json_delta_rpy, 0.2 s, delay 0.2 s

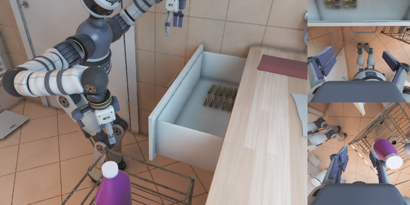R 370 -426 204, -8 23 -97, 72 -66 -22, 60. L 393 102 368, 0 0 -100, 0 -100 0, 120. Camera 742 -917 739, -32 75 -58, 92 40 0

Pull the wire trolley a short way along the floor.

{"right": {"position": {"x": -17.3, "y": -29.6, "z": -21.4}, "rotation": {"roll": 1.1, "pitch": -3.5, "yaw": 6.8}}}
